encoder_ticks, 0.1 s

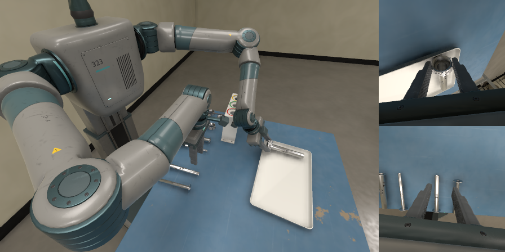R joints 87 18 -95 117 -96 86 -88, 470 -2 168, 0 0 -100, 14 -99 0, 47. L joints 88 34 -126 101 -137 75 -87, 681 322 37, 46 42 -78, -20 91 37, 47. Torso joints 815. Base. Camera 681 -342 690, -42 60 -68, 84 54 -4
3035,2251,970,3378,961,3030,1042,47,3044,2432,616,3192,491,2902,1060,47,815,0,0,2048

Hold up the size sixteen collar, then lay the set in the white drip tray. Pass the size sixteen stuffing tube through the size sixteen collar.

3035,2250,970,3377,961,3031,1042,47,3041,2431,613,3197,478,2907,1072,61,815,0,0,2048
